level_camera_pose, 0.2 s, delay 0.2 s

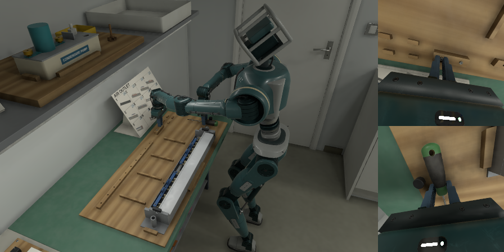R 70 984 1431, 5 100 -2, -38 0 -92, 27. L -206 967 1392, -1 100 0, -38 0 -93, 8. Base. Camera 1828, -2 58 82, 100 3 0
R518746608505600498462500408027 L448742598499600500462500407008 B500500500

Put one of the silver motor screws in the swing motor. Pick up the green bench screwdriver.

R518743608505600498462500408000 L448740598499600500462500407000
